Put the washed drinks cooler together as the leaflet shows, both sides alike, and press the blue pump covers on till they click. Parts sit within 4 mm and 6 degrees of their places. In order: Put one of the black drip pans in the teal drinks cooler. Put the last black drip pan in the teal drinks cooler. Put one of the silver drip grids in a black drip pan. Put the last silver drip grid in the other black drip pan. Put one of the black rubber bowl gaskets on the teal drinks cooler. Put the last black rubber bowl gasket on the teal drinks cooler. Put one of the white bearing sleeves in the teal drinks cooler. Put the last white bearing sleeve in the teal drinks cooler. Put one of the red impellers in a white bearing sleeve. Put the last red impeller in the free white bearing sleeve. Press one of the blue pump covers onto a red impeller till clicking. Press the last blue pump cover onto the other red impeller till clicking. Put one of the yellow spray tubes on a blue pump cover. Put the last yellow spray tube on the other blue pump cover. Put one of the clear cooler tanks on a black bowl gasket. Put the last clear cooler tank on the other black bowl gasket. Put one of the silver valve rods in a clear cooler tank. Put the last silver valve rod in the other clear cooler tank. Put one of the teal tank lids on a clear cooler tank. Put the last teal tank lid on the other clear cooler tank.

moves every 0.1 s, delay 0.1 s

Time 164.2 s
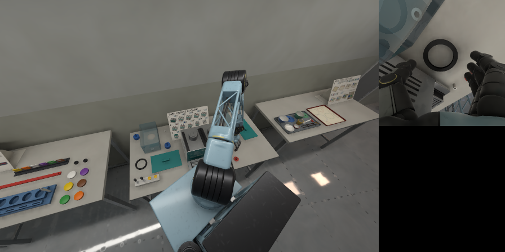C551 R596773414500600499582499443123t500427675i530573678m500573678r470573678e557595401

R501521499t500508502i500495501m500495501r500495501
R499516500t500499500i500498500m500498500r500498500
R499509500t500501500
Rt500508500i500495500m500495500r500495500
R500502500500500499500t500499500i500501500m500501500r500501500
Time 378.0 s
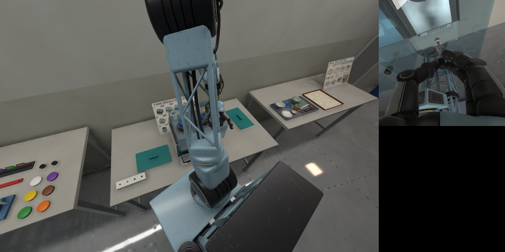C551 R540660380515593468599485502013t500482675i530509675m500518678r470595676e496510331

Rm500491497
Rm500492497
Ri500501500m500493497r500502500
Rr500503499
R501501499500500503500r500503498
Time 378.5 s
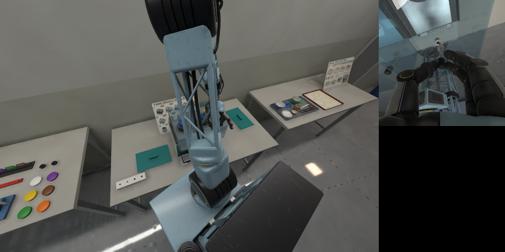C551 R540659380515593468599485502013t500480676i530513676m500517678r470596676e496510331

R502503498500500505500r500503498
R502503498500500505500
hold
R500500500
hold
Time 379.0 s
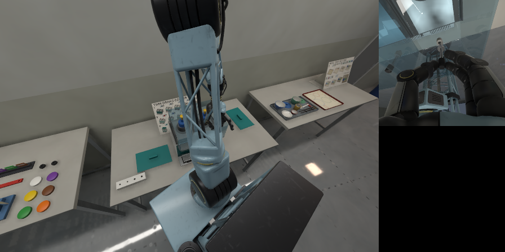C551 R540661380509594468600491502014t500480676i530513676m500517678r470599674e498510332

hold
hold
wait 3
R498502499
R496504499
R497505499
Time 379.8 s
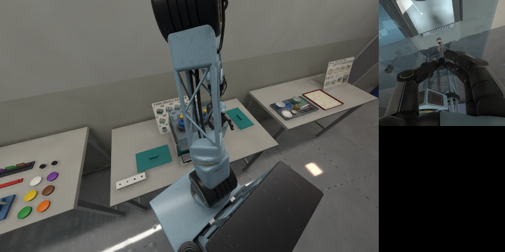C551 R540661380509594468600491502014t500480676i530513676m500517678r470599674e498510332

R499505499
R500503500
R500501500
R500500500
hold
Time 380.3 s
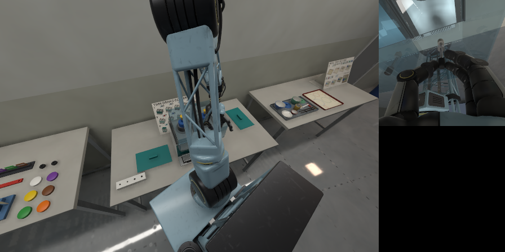C551 R539663379509594468600491502013t500480676i530513676m500517678r470599674e497511334

R501500501
R503505501499500502500
R505510502498500505500
R504513502
R502513500t500505498m500493498r500499501
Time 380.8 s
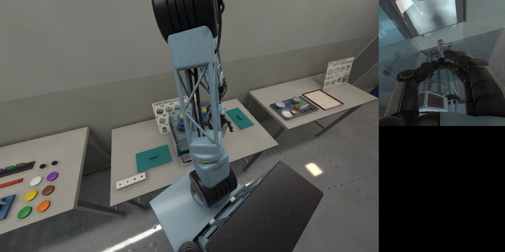C551 R540665380506594466600494502014t500480676i530513676m500517678r470599674e498513338

R499508499t500507498i500499500r500498501
Rt500508497i500498499m500492497r500497502
Rm500491497r500497501
hold
Rt500505498m500493498
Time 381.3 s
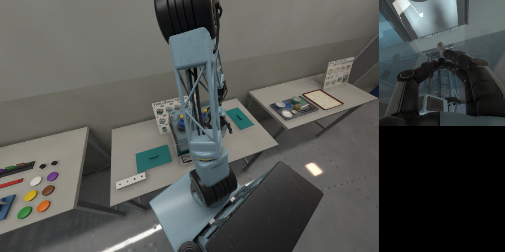C551 R541669380505594466600495502013t500481676i530512676m500517678r470596676e497514341

Rt500502499m500497499r500501500
Rt500499500i500501500m500501500r500502500
hold
Rt500499500i500502501m500501500
Rt500499500i500502501
Rt500496500i500504501m500503500
Rt500494500i500507501m500504500r500509495
Rt500496500i500508501r500515491
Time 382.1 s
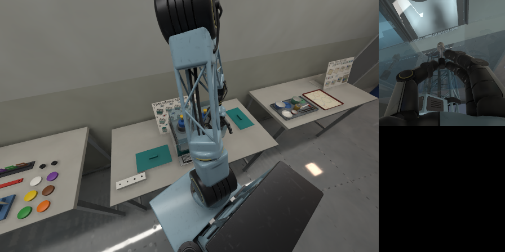C551 R541669380505594466600495502018t500479676i530514676m500520679r470597676e497514341

Rr500520487
R500498500i500504501r500516489
R500487500r500513490
R500474500i500502501
R501462499r500505496
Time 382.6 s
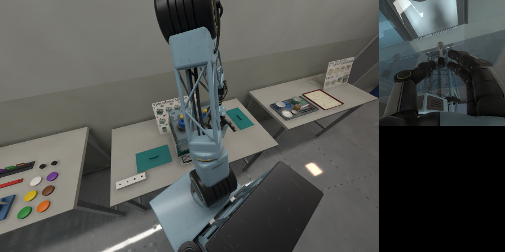C551 R541667380505594466600495502025t500475676i530521678m500523679r470620661e498513339

R501457499i500501500m500500499
R500462500
R500472500
R500486500
hold
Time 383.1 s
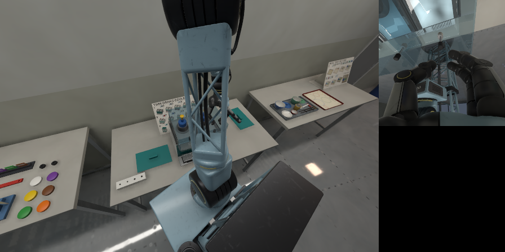C551 R541647380505594467600495502025t500475676i530523678m500523678r470625657e504506322

hold
hold
R500499500t500490503i500510503m500510503r500495503
Rt500471507i500530506m500531506r500486511
Rt500447504i500551504m500546504r500474517
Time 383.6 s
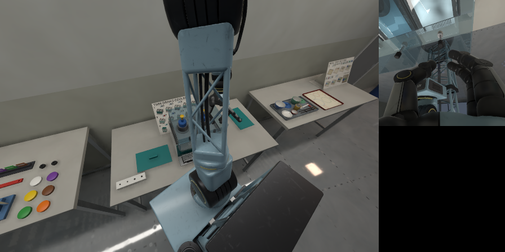C551 R541646380505594466600495502028t500473676i530525679m500525678r470623658e504506322

Rt500443497i500552498m500553498r500472516
Rt500459494i500536494m500540494r500479511
Ri500521494
Rt500488496m500510497
hold
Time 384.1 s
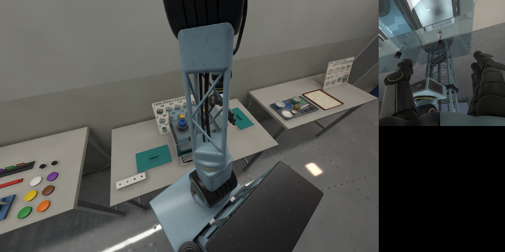C551 R541646380505594466600495502152t500412678i530587679m500588679r470592678e504506322

R502500502t500498499i500499500m500498500r500498501
R511500511501499500500t500504499i500494500m500493500r500494500
R522499521502498500500t500508500i500491500m500491500r500491500
R533498531503497500500t500510500i500490500m500490500r500490500
R541497539503496500500t500510500i500490500m500490500r500490500
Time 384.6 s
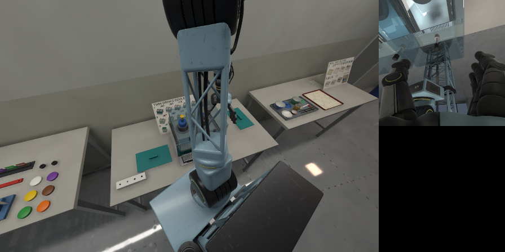C551 R546646385506594468600495503147t500413676i530583679m500583678r470585679e504507326

R544500542504496499500t500509500i500490500m500490500r500490500
R544504542504495499500t500507499i500489499m500490499r500490499
R543509541505495499500t500506499i500489499m500489499r500490499
R541515542505495499500t500506500i500489500m500489500r500490500
R539522541505495500500t500508500i500490500m500489500r500489500
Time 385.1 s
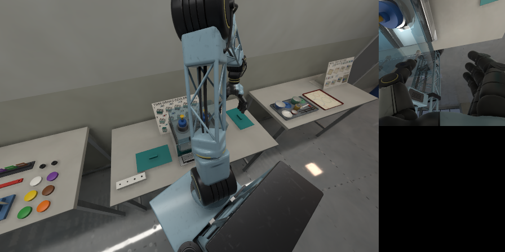C551 R568647407508596474599495511119t500425676i530567678m500567678r470568678e506516347

R537527540505495500500t500509500i500489500m500489500r500489500
R535531539506495499500t500510500i500489500m500488500r500488500
R532535538506495499500t500510500i500488500m500488500r500489500
R530538537506495500500t500510500i500488500m500488500r500488500
R530539536506495500500t500510500i500488500m500488500r500488500
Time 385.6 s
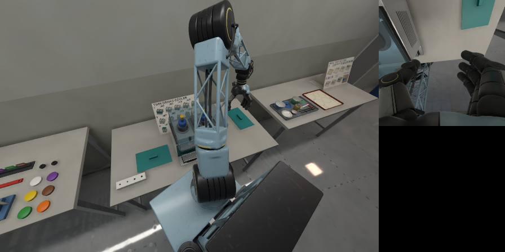C551 R590665430510598482598494521087t500438676i530549678m500548678r470550678e519534373

R530539535506496500500t500510500i500488500m500489500r500488500
R529540535506496500500t500510500i500488500m500489500r500488500
R529540535506495500500t500510500i500490500m500490500r500488500
R528540535506495500500t500511500i500495500m500495500r500495500
R529540536506495500500t500512500i500496500m500496500r500495500
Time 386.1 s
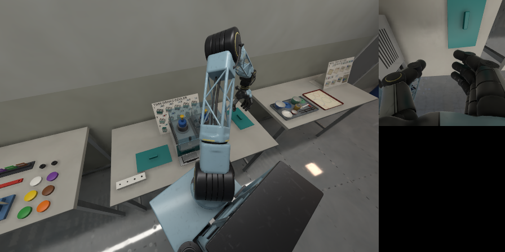C551 R604684448510599490596493528060t500450676i530533678m500534678r470534678e532550385

R529540536505495500500t500512500i500498500
R529541535505495500500t500512500
R527541534506496500500t500506498i500496499m500496499r500495499
R524544531506496501500t500501499i500500501m500499500r500499500
R521546526505496501500t500502500i500501500
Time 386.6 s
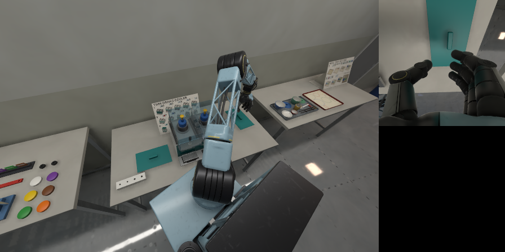C551 R620706467509600498593492535041t500466676i530529678m500529678r470529678e549573396

R514541517t500506499i500498500m500499500r500498500
R506531510t500514497i500494498m500495499r500495499
R501516504502499499500t500501500i500501500m500501500r500501500
hold
Ri500504501
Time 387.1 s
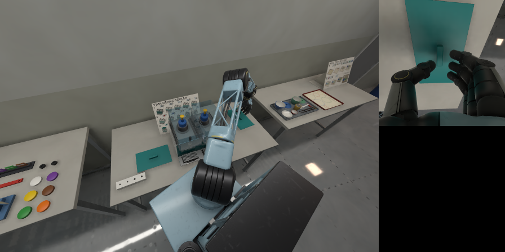C551 R627725475508600502592492539029t500474674i530526677m500526677r470525677e558592400

Rt500497501
hold
Rr500501500
hold
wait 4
R499510500
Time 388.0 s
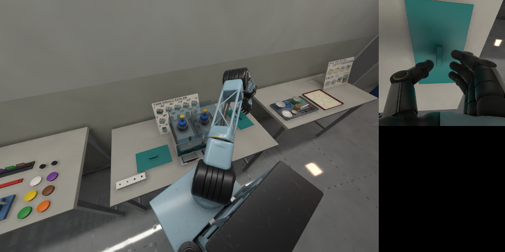C551 R627725475508600503592491539038t500468676i530529678m500529678r470529678e558591400

R498519500
R498525499500501501500
R499524499
R500521499501500500500
R500516500
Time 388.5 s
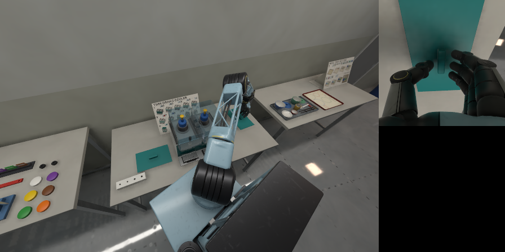C551 R626736475508600503592492538038t500468676i530529678m500529678r470529678e560599401

R499508500
R500502500
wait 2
Rt500501500i500499500m500499500r500499500
Rt500504500i500495500m500496500r500495500
Rt500508500i500492500m500492500r500492500
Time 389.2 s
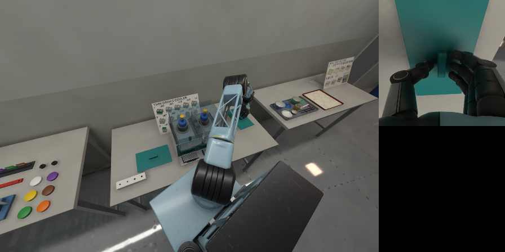C551 R626738475507600503592492539037t500469675i530529678m500529678r470529678e560600402

Rt500511500i500489500m500490500r500489500
Rt500511500i500488500m500489500r500489500
Rt500510500i500495500m500491500r500495500
Rt500500501i500500499m500500501r500501500
Rt500508497i500495498m500497498r500495498
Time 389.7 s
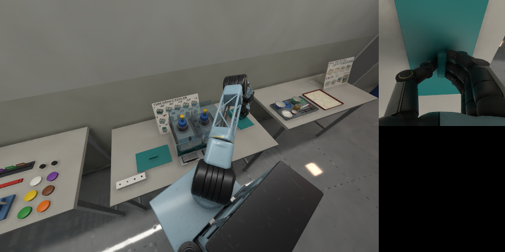C551 R626738475508600504592492538017t500479676i530519679m500518679r470519679e560600402

Rt500518492i500489496m500491496r500489496
Rt500526487i500484494m500486494r500484494
hold
Ri500484494m500485494r500484494
Rt500525488
R500500499m500486495
R500498499
R500491500
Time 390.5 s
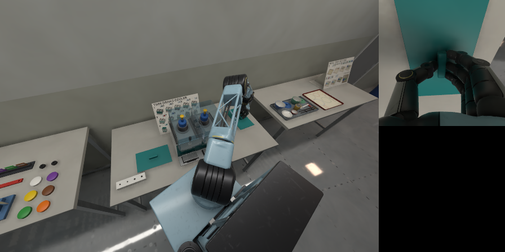C551 R626738475508600504592492538014t500480675i530517678m500518677r470518678e560600401

R500484500
R499481500
R499484500
R500491500
hold
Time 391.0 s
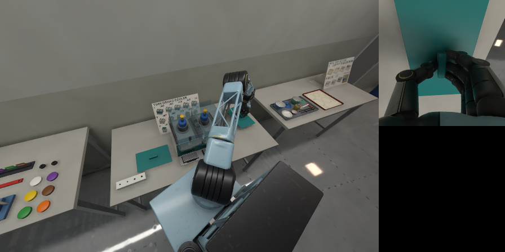C551 R626731475508600504592491538014t500480675i530517678m500518678r470518678e559595401

hold
hold
R492486493
R483471486500501500500
R475457480
R472452476
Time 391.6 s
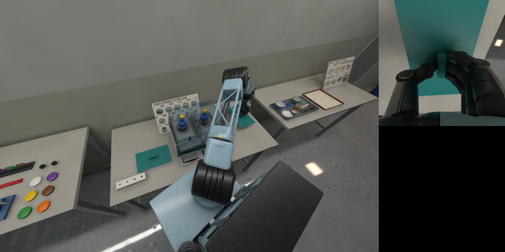C551 R623726472508600504592491538014t500480675i530517678m500518678r470518678e556587399

R470450474
R469449474499501500500
R469448474
R469449474499501501500
R470449473
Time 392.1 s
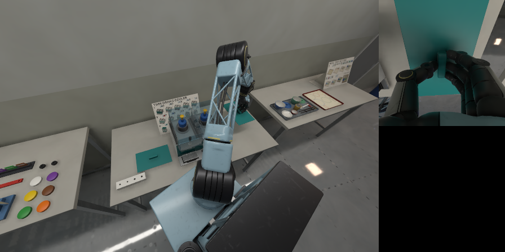C551 R607699459509600504592490537014t500480675i530517678m500518678r470518678e541557388

R470448473
R470448474498501500500
R470449475
R470449474499501501500
R469450473499501501500
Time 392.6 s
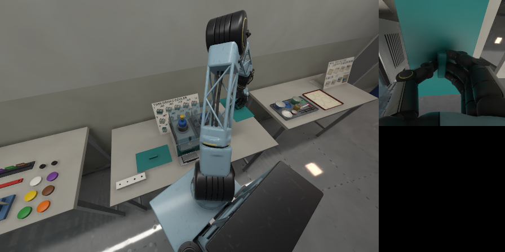C551 R591672445509600504593491536014t500480675i530517678m500518678r470518678e527532370

R467451472
R463455472
R460460470499501500500
R457465468
R453472467
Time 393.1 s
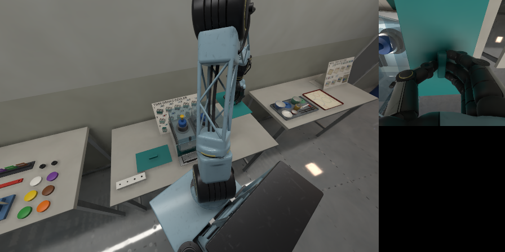C551 R572647429508600504593491534014t500480675i530517678m500518678r470518678e515514344

R450480466
R450494466498501501500
R452506469
R466517480
R482521490
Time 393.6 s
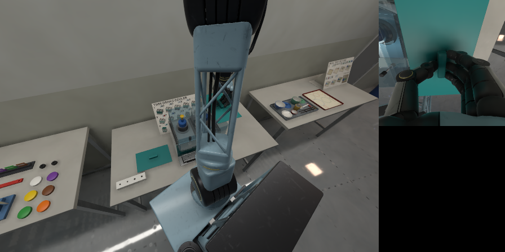C551 R547641412508600504594491533014t500480675i530517678m500518678r470518678e511504320

R494515496
R498505499
hold
hold
hold
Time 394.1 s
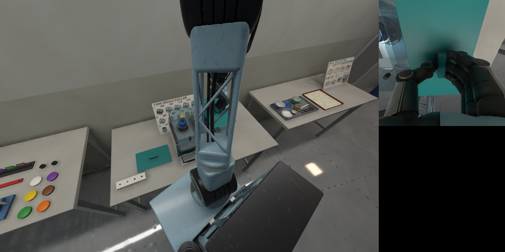C551 R542647409508600503594492533014t500480675i530517678m500518678r470518678e510505321

hold
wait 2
Ri500485495m500485494
R499500499
R491501497
R482502494
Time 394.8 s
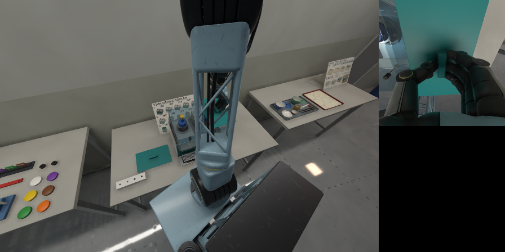C551 R542647409508600503594492533014t500480675i530517678m500518677r470518678e510505321

R477503492501501500500
R478503492
R484505494
R492506498
R498508500
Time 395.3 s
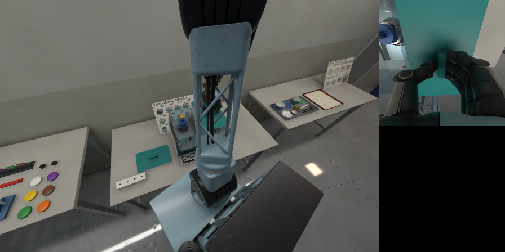C551 R531649405508600504594491532014t500480675i530517678m500518677r470518678e508504318

R500508500
hold
R500503499m500486495
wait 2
R500504499t500514494i500491497m500492497r500492497
Rt500501500i500499500m500499500r500499500
Rt500499500i500501500m500501500r500501500
hold
Rt500499500i500501500m500501500r500501500
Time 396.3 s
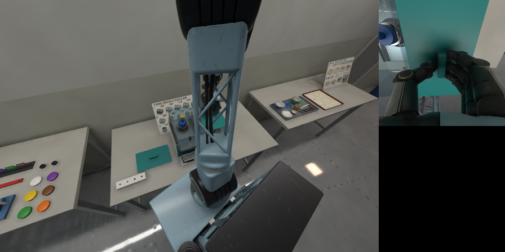C551 R531651406507600504594492532017t500480674i530520678m500520678r470520678e508504319

hold
Rt500494501i500504500m500504500r500504500
Rt500488502i500510500m500509500r500509500
Rt500484502i500511500m500510500r500510500
Rt500482503i500507500m500506500r500506500
R499503499t500482503i500502500
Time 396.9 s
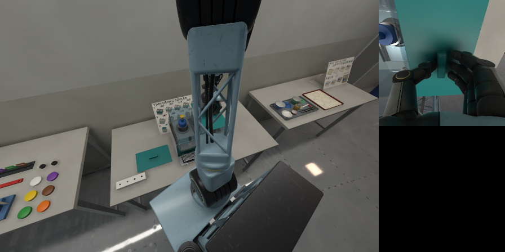C551 R531651406507600504594492532030t500475674i530529678m500528678r470528678e508504319

Rt500484503
R498497499t500485503
R498483499t500486503
R490472496500497499500t500496501
R473470489500491499500t500507500
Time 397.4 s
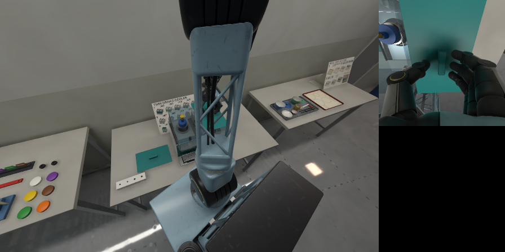C551 R529645405508600504594492534049t500457677i530530678m500529678r470529678e510503313

R456479483500486500500t500510499
R447492480500484500500t500509499
R444502479499483500500
R443505479499482500500
R443505479499482500500
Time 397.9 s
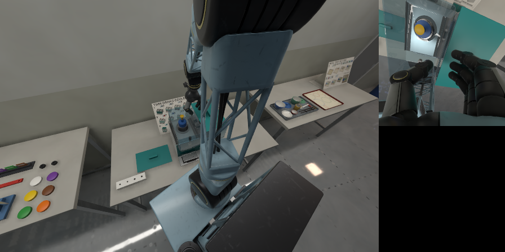C551 R505640396507600506581491557039t500467676i530530678m500529678r470529678e514500301

R443505478500482501500
R444508478500482501500
R444510479499482501500
R444514480499481501500
R446519480500481501500
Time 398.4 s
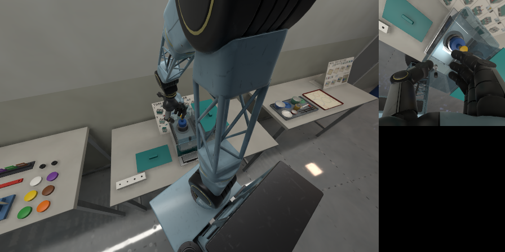C551 R474644384506600508557490581038t500468676i530530678m500529678r470529678e511500299

R449526481500481501500
R453533482499480501500
R458540484499480501500
R464546487500481501500
R470551489500482502500
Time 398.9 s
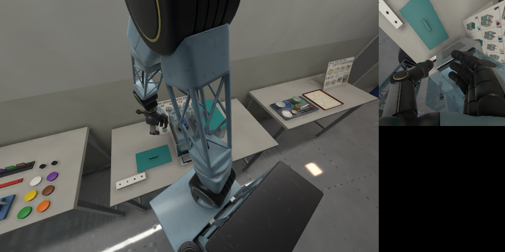C551 R449661374503600509524491597038t500468676i530530678m500529678r470529678e495504307

R474555490500483502500
R478556492500483501500
R479556492500483501500
R478557492500483501500
R478557493500484501500
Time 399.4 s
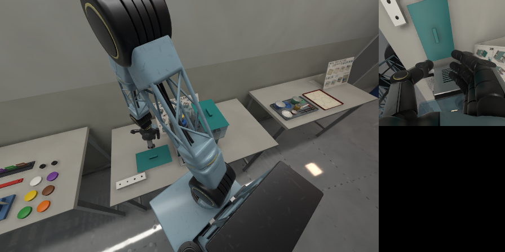C551 R435691369500600509491491599038t500468676i530530678m500529678r470529678e471515324

R480557493500485501500
R483556494500487502500
R487551496501490502500
R493541498501494501500
R497527499
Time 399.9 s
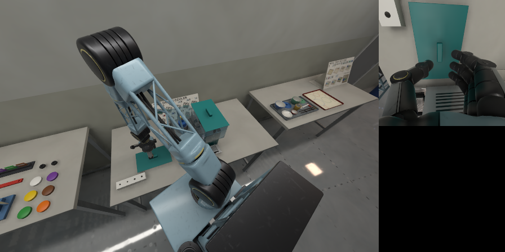C551 R425722365497600508467491594038t500468676i530530678m500529678r470529678e445539339

R500513500
R501503501500500501500
hold
hold
hold
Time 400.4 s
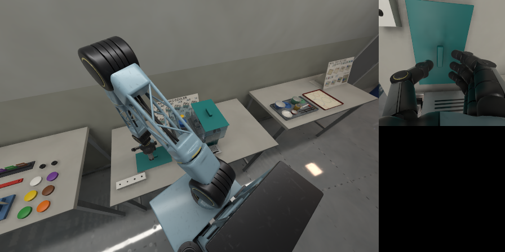C551 R425725365497600508467491594038t500468676i530530678m500529678r470529678e443542341

hold
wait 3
R500510500
R500519500
R500524500500500499500
R500524500
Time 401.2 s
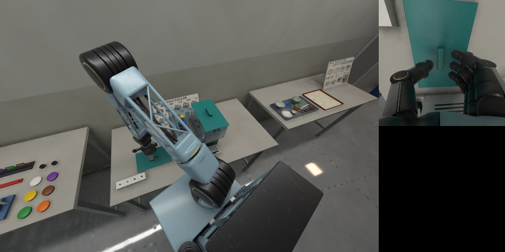C551 R425732365497600508467492594038t500468676i530530678m500529678r470529678e439548343

R501521500
R501515500
R501508500
hold
hold
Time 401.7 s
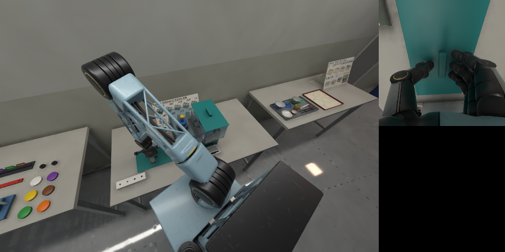C551 R425738365498600508467492594037t500469675i530530678m500529678r470529678e435554346

Rt500501501i500497500m500498500r500498500
Rt500504501i500494500m500495500r500495500
Rt500508501i500491500m500492500r500491500
Rt500511500i500489500m500490500r500489500
Rt500512500i500493500m500489500r500488500
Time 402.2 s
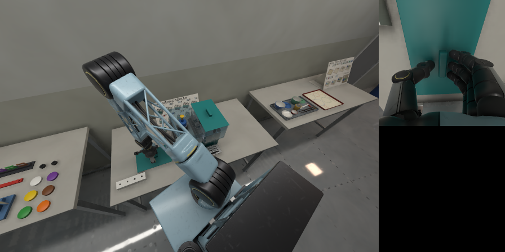C551 R425738365498600507467492594028t500472676i530523679m500524678r470523678e435554346

Rt500507500i500498500m500495500r500499500
Rt500505500i500500499m500501500
Rt500509496i500493497m500494497r500493497
Rt500518492i500486495m500488495r500486495
R499501500t500525487i500482493m500483493r500481493
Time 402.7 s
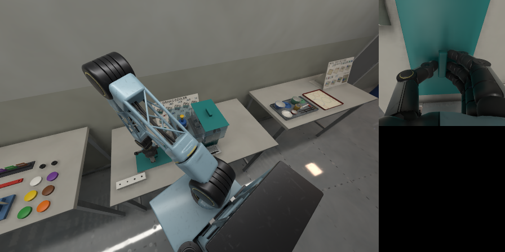C551 R425738365498600508467492594015t500481675i530519678m500519678r470519678e435554346

R499498500i500483494
R500492500t500525488
R501485500m500485495
R501482500
R500484500
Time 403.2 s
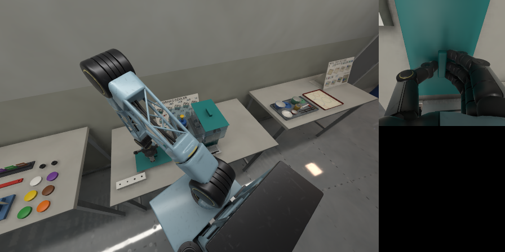C551 R425734365497600508467491594014t500481675i530518678m500518678r470518678e436551345

R500491500
R500497500
hold
hold
R501483500500493500500
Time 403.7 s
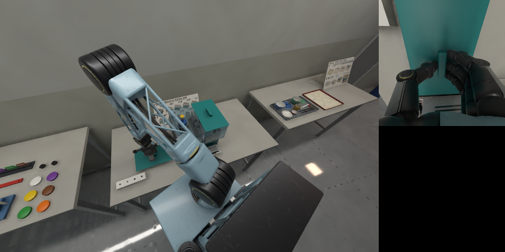C551 R425731365497600508467491594014t500481675i530518678m500518678r470518678e439548343

R501466501500486500500
R501452501500482500500
R500446500500479500500
R501443502500477500500
R503442502499476500500
